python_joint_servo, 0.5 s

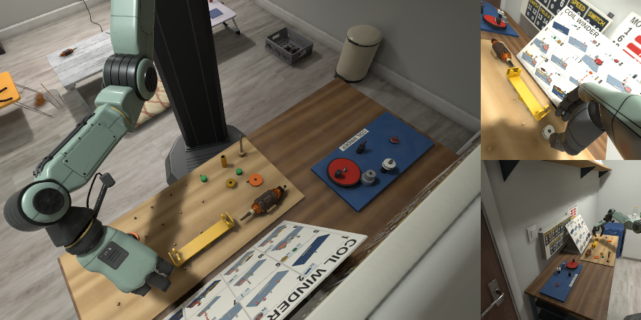R joints 23 42 60 34 -87 -65, 741 -154 77, -1 0 -100, 72 69 0, 36, tips 20 28 149, 31 83 150, 8 84 150, -13 49 79. Torso joints 697. Base. Camera 902 35 673, -54 9 -84, 23 97 -5
arm.servo_j([0.408, 0.725, 1.054, 0.591, -1.514, -1.126])
arm.gripper.move(0.036)
arm.move_thumb(0.020, 0.028, 0.149)
arm.move_index(0.031, 0.083, 0.150)
arm.move_middle(0.008, 0.084, 0.150)
arm.move_ring(-0.013, 0.049, 0.079)
torso.move(0.697)
base.move(0.000, 0.000, 0.000)

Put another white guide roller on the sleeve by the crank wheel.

arm.servo_j([0.408, 0.721, 1.054, 0.588, -1.503, -1.131])
arm.gripper.move(0.037)
